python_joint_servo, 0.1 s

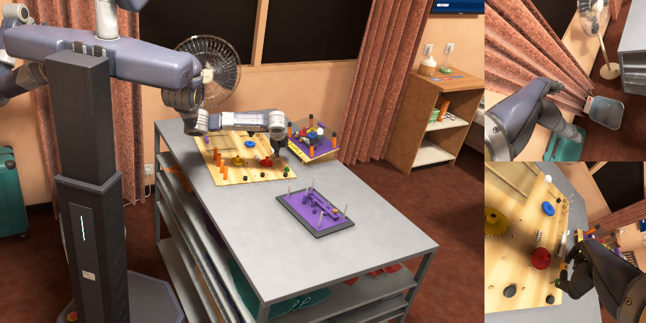R joints -2 47 77 85 -9 -83 -96, 481 -478 72, 7 -24 -97, 96 26 0, 5, tips 18 32 107, 19 61 108, 7 45 64, -10 42 57, -22 41 52. L joints 93 67 -43 99 75 -100 -10, 367 495 325, 0 0 -100, -100 0 0, 96, tips 15 12 123, 21 -106 124, 4 -106 125, -13 -107 122, -28 -104 102. Torso joints 660. Base. Camera -1013 -669 924, 84 19 -52, 28 -96 10
right.servo_j([-0.041, 0.828, 1.352, 1.476, -0.150, -1.446, -1.674])
right.gripper.move(0.005)
right.move_thumb(0.018, 0.032, 0.107)
right.move_index(0.019, 0.061, 0.108)
right.move_middle(0.007, 0.045, 0.064)
right.move_ring(-0.010, 0.042, 0.057)
right.move_little(-0.022, 0.041, 0.052)
left.servo_j([1.621, 1.168, -0.752, 1.735, 1.305, -1.752, -0.167])
left.gripper.move(0.096)
left.move_thumb(0.015, 0.012, 0.123)
left.move_index(0.021, -0.106, 0.124)
left.move_middle(0.004, -0.106, 0.125)
left.move_ring(-0.013, -0.107, 0.122)
left.move_little(-0.028, -0.104, 0.102)
torso.move(0.660)
base.move(0.000, 0.000, 0.000)

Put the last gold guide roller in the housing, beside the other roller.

right.servo_j([0.038, 0.838, 1.372, 1.514, -0.177, -1.432, -1.640])
right.gripper.move(0.002)
right.move_thumb(0.018, 0.034, 0.106)
right.move_index(0.019, 0.057, 0.107)
right.move_middle(0.007, 0.044, 0.067)
right.move_ring(-0.010, 0.042, 0.060)
right.move_little(-0.021, 0.041, 0.053)
